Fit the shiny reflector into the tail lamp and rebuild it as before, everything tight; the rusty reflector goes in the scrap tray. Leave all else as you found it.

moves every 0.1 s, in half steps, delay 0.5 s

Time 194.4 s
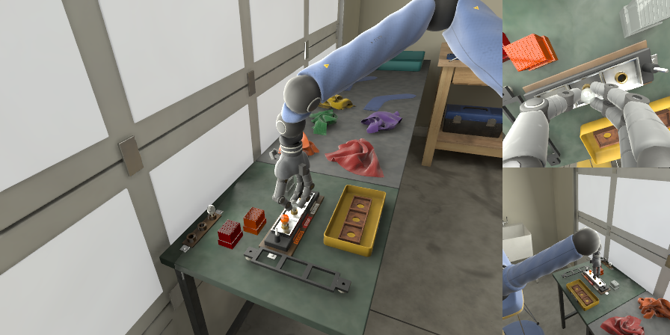C530 R518646442501600500580499559013t500481675i515516676m485518677e617520470

R501498497500538500500t500522490i500486495m500483493e498510505
R501498497500538500500t500519492i500488496m500485495
R503496496500536500500t500517493i500490496m500487495
R503496498500536500500t500518493i500488496m500485495
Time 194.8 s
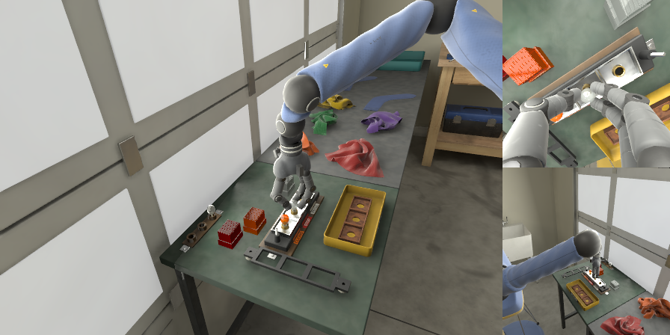C530 R518646443501600499592499540013t500481675i515516676m485518677e617523472

R501498497500538500500t500521491i500486495m500483494
R501498497500538500500t500524489i500484494m500481493
R503498496500538500500t500525488i500483493m500480492
R503498496500536500500e497508504
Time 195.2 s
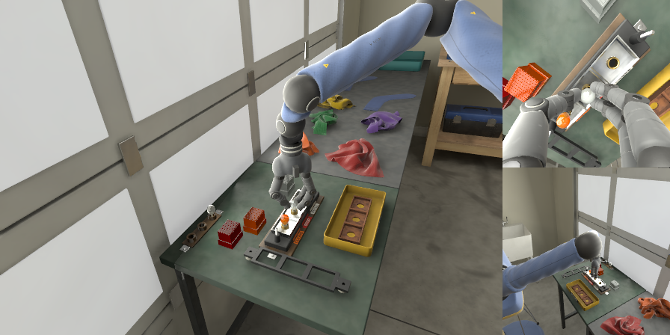C530 R518646443501600500599499513013t500482675i515516676m485518677e617524473

R501496497500536500500
R503496496500538500500
R503496496500538500500
R503496496500536500500
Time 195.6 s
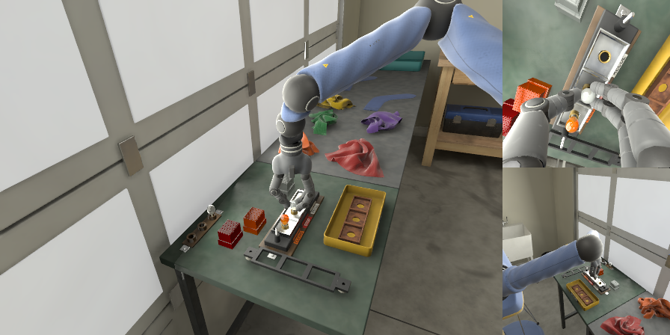C530 R518646443501600499599499485013t500481675i515516677m485518677e617527475

R503496496500536500500
R501496497500538500500
R501496497500538500500e497508504
R503496496502538499500
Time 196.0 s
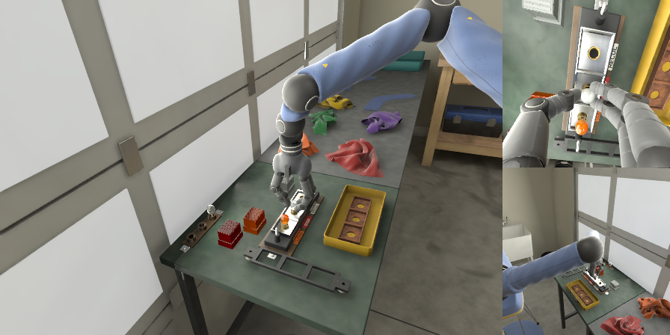C530 R519646443501600499591499458013t500481675i515516676m485517677e618528476

R503496496502536499500
R501496497500528500500
R501496497500518500500
R503496496500514500500
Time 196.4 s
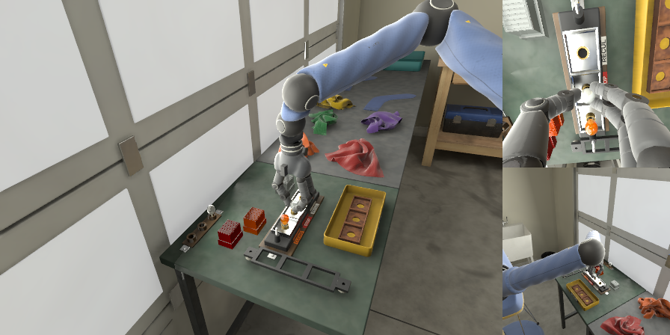C530 R519646443501600498576498435013t500481675i515515676m485518677e618531477

R502496495500514500500e503500501
R501496497500514500500
R501496497500498500500
hold
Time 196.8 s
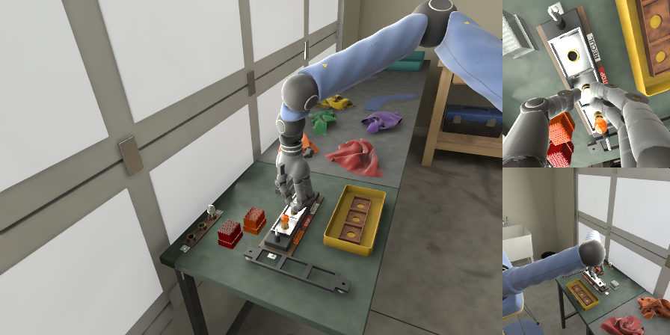C530 R519646443501600499558498419013t500481675i515515676m485518677e618532478

hold
hold
hold
R501496497500504500500t500518492i500489496m500486494
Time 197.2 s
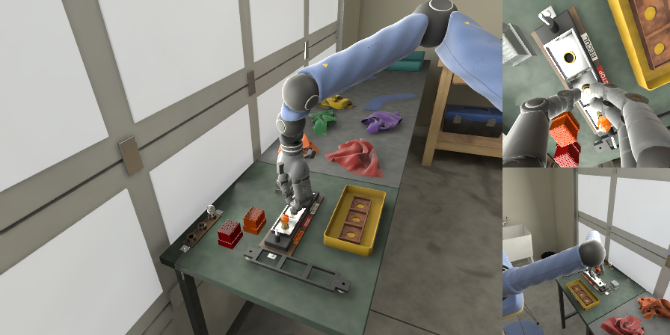C530 R519646443501600498550498413012t500481675i515515676m485518677e618532478

R501494497500508500500t500505498i500497499m500496499e499496498
Rt500499500i500501500m500501500e497492495
Rt500498500i500502500m500502500
Rt500497500i500503500m500503500
Rt500496500i500505500m500504500
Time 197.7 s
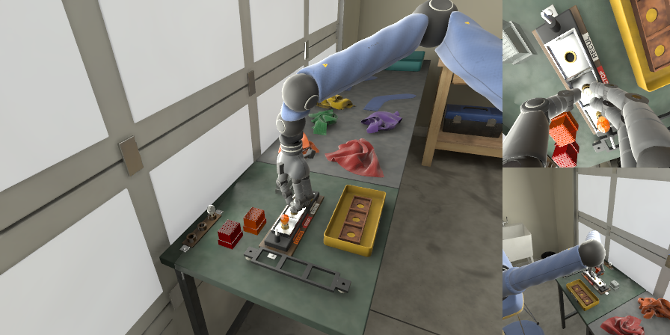C530 R519646443501600498553498415012t500481675i515515676m485517677e618532478

Rt500488500i500514500m500512500
R501494497t500490500i500514500
R501480497i500509501e501482490
R501462497m500503500e506470485
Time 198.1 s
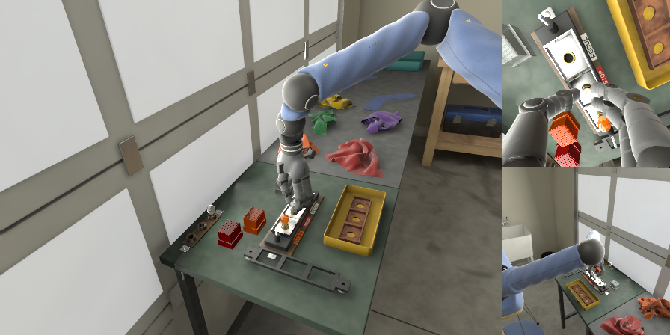C530 R519646443501600498550498414018t500478676i515518677m485520678e618530477

R500436496t500499501e509466483
R495424498502496499500e507464480
R469422501500486500500e485464469
R438432505500472500500
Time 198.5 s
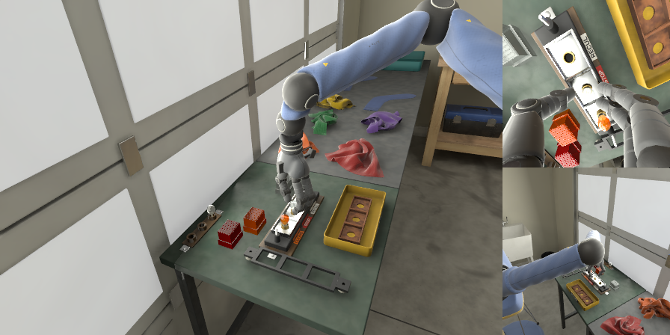C530 R519645443501600498550498413040t500468676i515530677m485530678e618530477

R409448509502458499500
R389466511502448499500
R379482513500444500500e397492427
R377494514501442502500e393500422
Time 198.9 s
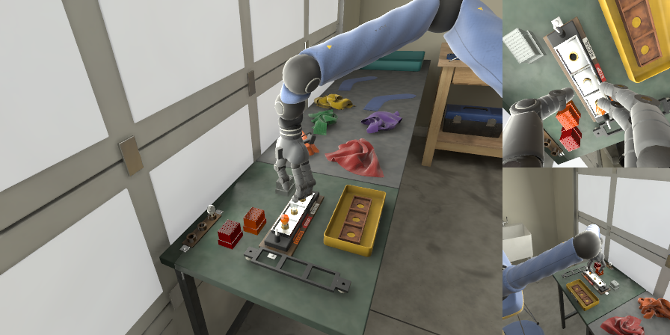C530 R518632443501600498552498415043t500467677i515532678m485532678e620522473

R379504513502442503500e390514422
R379514513502442503500e388534427
R382528513502444503500e387552428
R388544512502448503500
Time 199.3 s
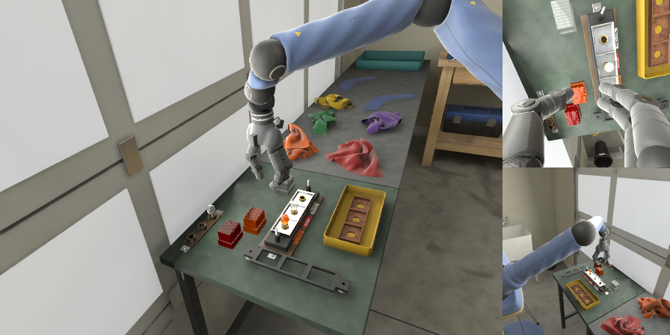C530 R497623446502600498577497436043t500467677i515532678m485532678e606516462

R408560508502456503500
R432572506502468503500e425576468
R463580504502482503500
R489580501e477566524
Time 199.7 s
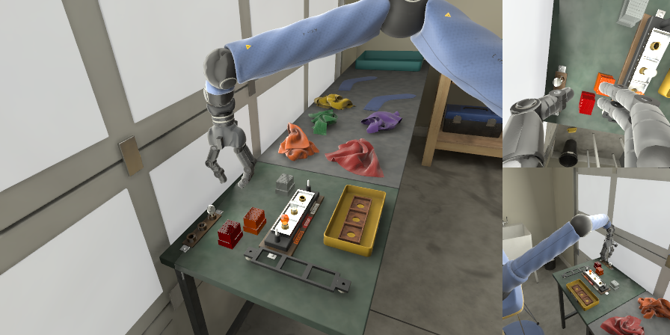C530 R471624450502600498596498474043t500467677i515532678m485532678e583518444

R502562499e487558530
R503542496e490544519
R503524496e489528509
R503514496
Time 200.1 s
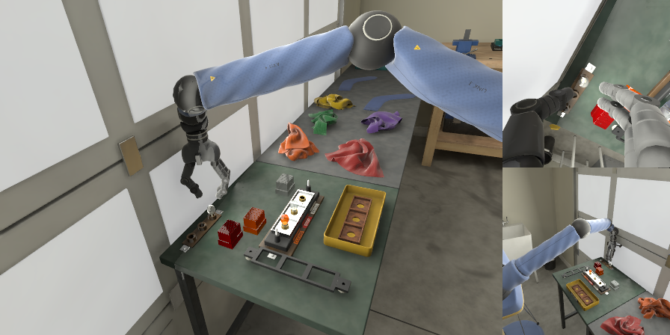C530 R453638452502600499600498502043t500466677i515532678m485532678e564531432

R502504499
hold
hold
hold
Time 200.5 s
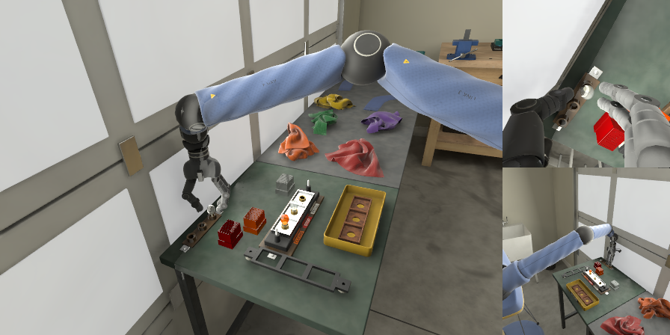C530 R452650452501600499600499503043t500466677i515532678m485532678e561541436

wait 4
R502500499502500499500t500509500i500492500m500492500
R500500500t500513500i500488500m500489500
R500500500t500513500i500488500m500488500
Rt500506500i500495500m500494500
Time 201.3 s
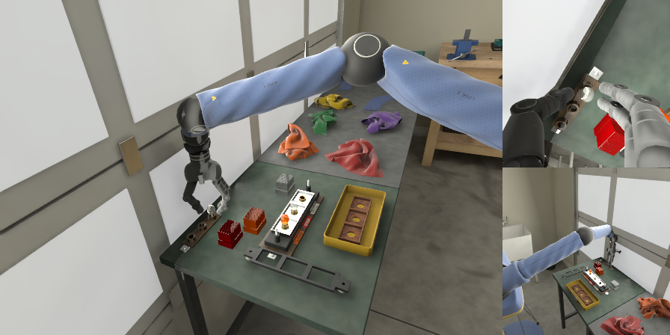C530 R452652452500600499600500503043t500466677i515532678m485532678e562542438

Rt500504500i500495500m500495500
Rt500504498i500498499m500498499
Rt500508497i500495498m500495498
Rt500509496i500495498m500494498
Rt500510496i500493497m500492497
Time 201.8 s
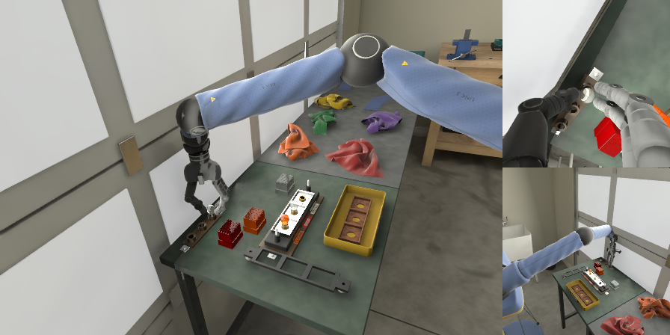C530 R452652453501600500600499503022t500478677i515522678m485522678e561542437

Rt500511496i500492498m500491497
hold
Ri500493498m500491497
hold
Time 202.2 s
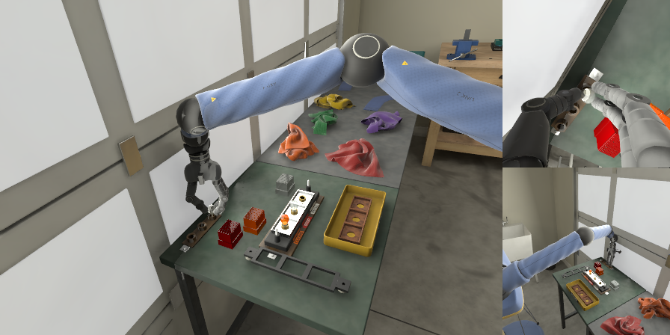C530 R452652453501600500600499503016t500481676i515519678m485520678e561542437

hold
hold
R501494497
R501480497
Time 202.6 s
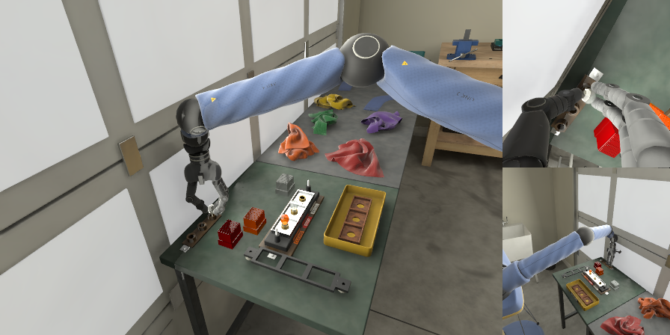C530 R452652453501600500600499503014t500482676i515518678m485520678e561542437

R503462496
R507448496500498500500
R518442499500496500500
R548448503500488500500
R578456505499482498500
R605466508499476498500t500511496i500492497m500490497
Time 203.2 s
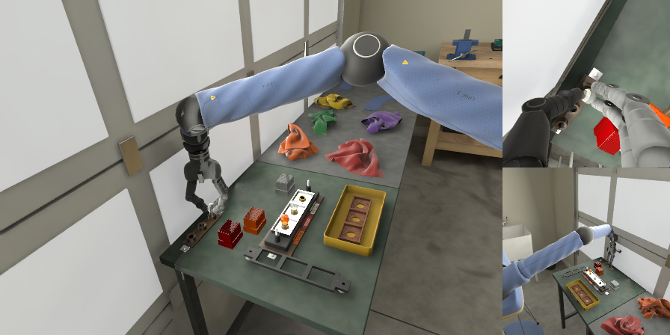C530 R452650453501600500600499503014t500482676i515518678m485520678e561541437

R619472507500472500500t500513495i500491496m500488496
R626480508500470500500t500515494i500489496m500487495
R627484507499470498500m500487495
R627488507501470497500e602464548
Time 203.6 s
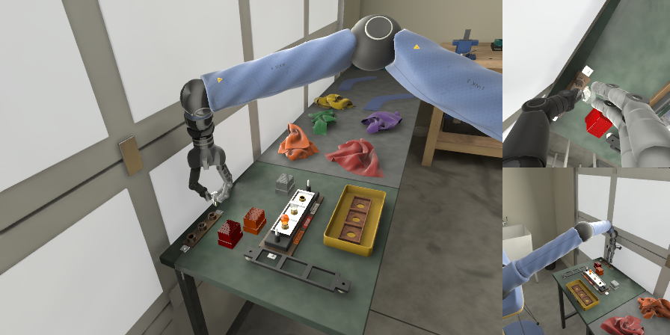C530 R459639453501600500600499509014t500482676i515518678m485520678e567533439

R626492508501468497500e602468544
R626500508498468497500e602478544
R624506509498470497500e601490546
R609516506499476498500e587522557
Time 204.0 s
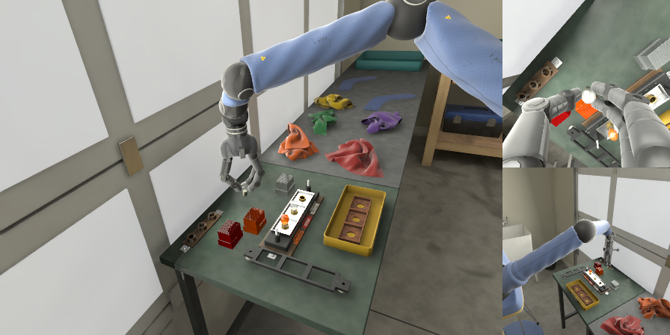C530 R484634455500600501596500530014t500482676i515517677m485520677e590521453

R585524505499480498500e567536554
R552528503499486498500
R524526498
R507520496501498497500t500510496i500493498m500490497
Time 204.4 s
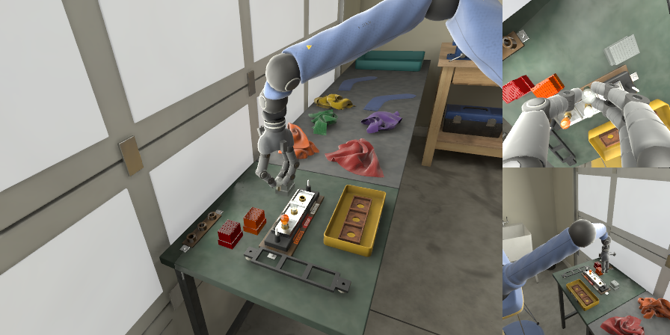C530 R511634457500600501586500550014t500482676i515517677m485520677e614513464

R503512496i500494498m500491497
hold
hold
hold
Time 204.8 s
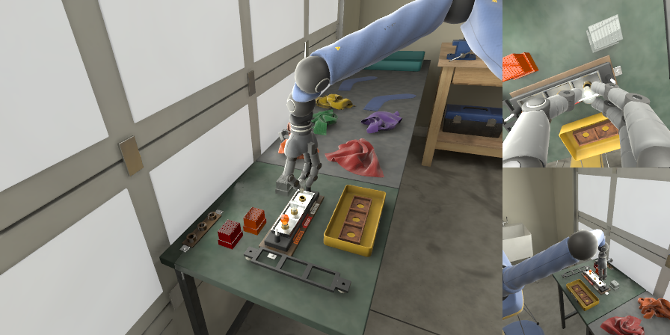C530 R527639458499600501579500561014t500482676i515517677m485520677e630517474

R501498497
hold
hold
hold
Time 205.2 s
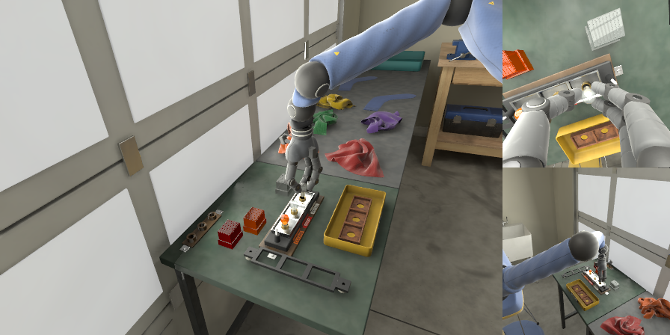C530 R528642458501600501579499561014t500482676i515518677m485520678e629519475

hold
R498496497
hold
R501498497
hold
R501498497
R499500498498500501500
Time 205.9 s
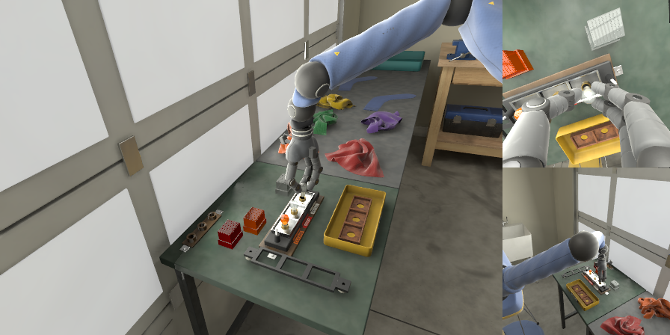C530 R528642458501600501579499561014t500482676i515518677m485520678e629519475

R499504498
R501506497e498522513
R501504497e498528517
R501506497e499530519
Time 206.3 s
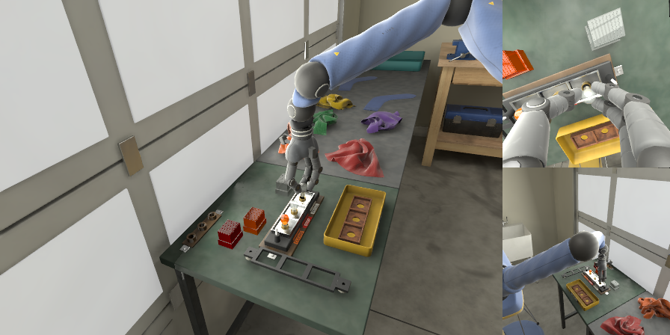C530 R527642458501600501579499561014t500482676i515518677m485520678e629519475

R501506497e497524515
R501506497
R500506496
R501506497
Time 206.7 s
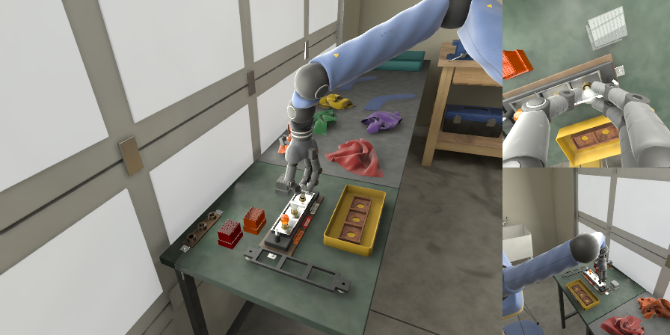C530 R527643458500600500579500561014t500482676i515518677m485520678e629521476

R501504497
R501496497t500512495m500491497
Rt500513495i500494498m500490497
hold
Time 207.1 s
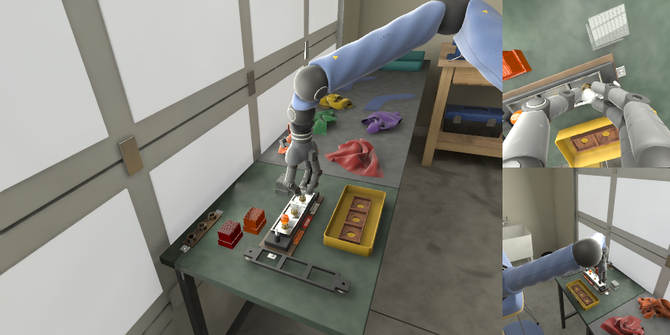C530 R527645458500600500579500561014t500482676i515518677m485520678e629525479

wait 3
R502498499500516500500t500514494i500493498m500490496
R502500499500534500500t500521491i500488496m500484494
R503500501500562500500t500527487i500483493m500480491
R503500501500586500500e501524513
R503500501500596500500t500528486m500479491
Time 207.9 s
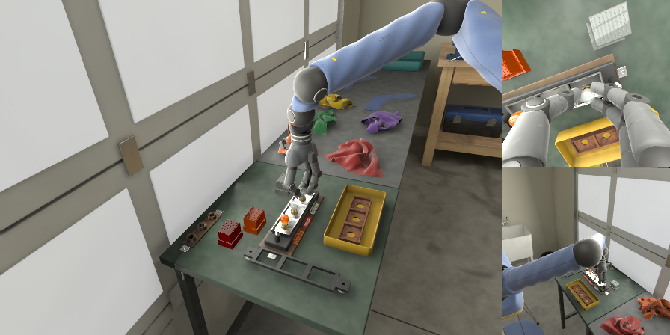C530 R527646458500600500579500561014t500481676i515516677m485519677e629525479

R503498501500600500500
R503498501500600500500e502526515
R504498500500600500500
R504498500500590500500e501512506
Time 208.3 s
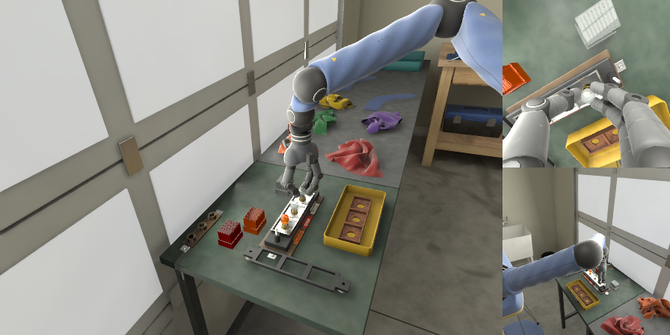C530 R527646458501600500592500540013t500481676i515516677m485518677e629527480

R504498500500574500500e502490495
R503498498500558500500
R503498498500548500500e501502502
R503498498500542500500
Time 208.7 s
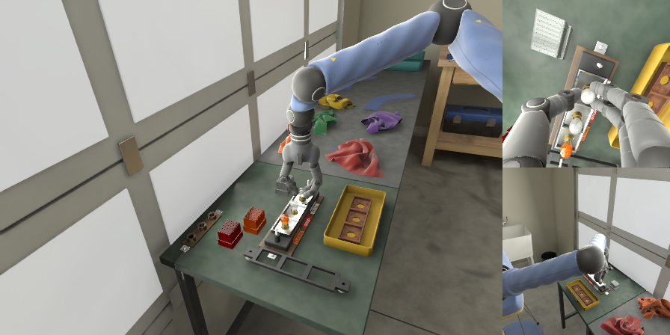C530 R527646459501600499595499469012t500482676i515515677m485518677e629532483

R503498498502538499500
R503496498500532500500
R501496497500496500500
hold
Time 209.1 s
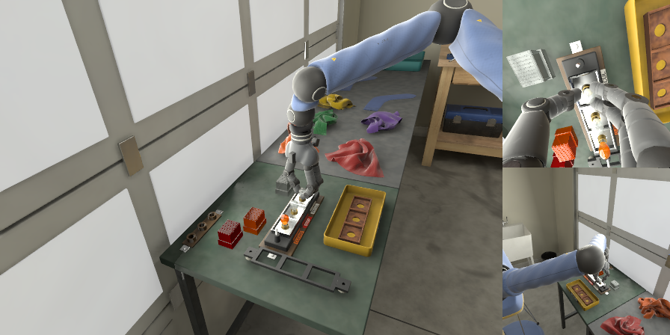C530 R527646459501600499564499423012t500482676i515515677m485518677e630532483

hold
hold
hold
R501496497500504500500t500522490i500488496m500482493
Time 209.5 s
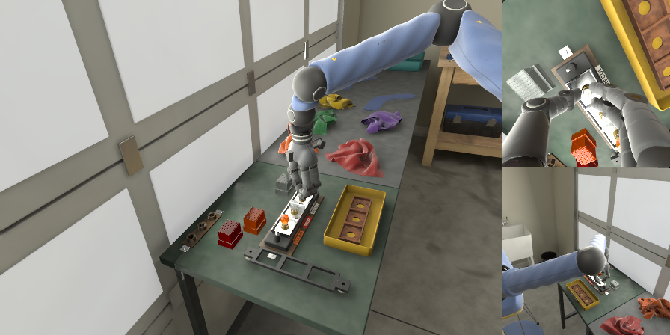C530 R528646459501600499541498409012t500482676i515514676m485519677e630533483

R501494497500506500500t500509497i500496499m500493498
Rt500499500i500501500m500501500
Rt500498500i500502500m500502500
Rt500497500i500503500m500503500
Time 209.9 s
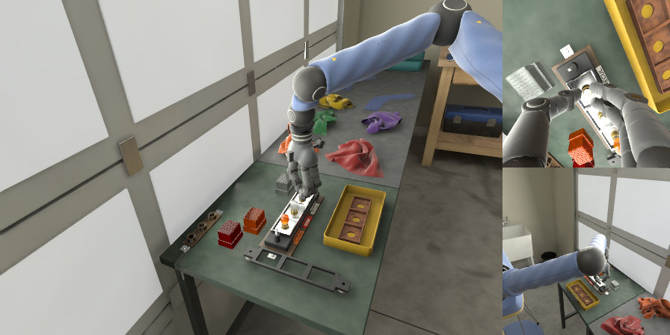C530 R528646459501600498547498412012t500482676i515514676m485518677e630533483

Rt500497500i500504500m500503500
Rt500488500i500514500m500512500
R499496498t500484500i500520501m500516501
R501482497i500515501m500511501
R501468497
